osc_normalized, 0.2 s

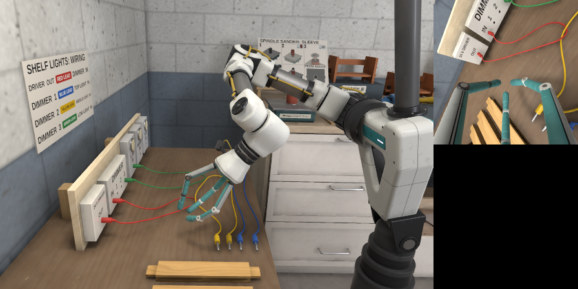R 597 59 88, 66 1 -75, -75 -2 -66, 26, tips 0 -19 200, 17 9 199, -17 10 200. Base. Camera 542 757 529, -2 -94 -35, -100 1 3

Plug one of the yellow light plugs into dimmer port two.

[-0.030, -0.016, 0.001, -0.011, 0.028, 0.215, 0.70, 0.000, 0.000, 0.000, 0.000, 0.000, 0.000, 0.000, 0.000, 0.000, 0.000, 0.000, 0.000]
